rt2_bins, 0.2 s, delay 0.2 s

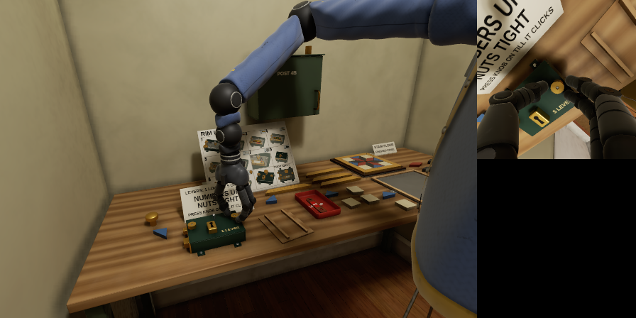R 639 -33 63, 0 -1 -100, -97 -23 0, 30, tips 0 -27 176, 15 25 178, -15 25 178. Base. Camera 160 427 484, 66 -68 -34, -73 -68 -5

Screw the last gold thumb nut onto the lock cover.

0 128 128 128 128 128 203 205 128 128 128 128 128 128 128 128 128 128 128 128
